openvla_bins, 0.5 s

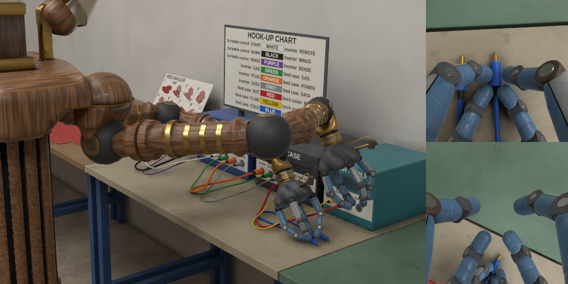R 414 170 1872, 38 93 5, -89 38 -24, 47, tips 0 -42 179, 42 0 179, 0 24 178, -25 0 179. L 294 288 1984, 33 90 -27, -27 -18 -94, 20, tips 0 22 179, 22 0 179, 3 -17 178, -12 2 174. Base. Camera 821, 1 -96 -26

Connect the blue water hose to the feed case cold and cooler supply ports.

128 128 128 128 128 128 62 128 128 128 128 128 128 128 128 128 128 128 128 128 128 128 128 128 128 0 128 126 128 126 128 128 127 144 118 137 126 122 128 128 128
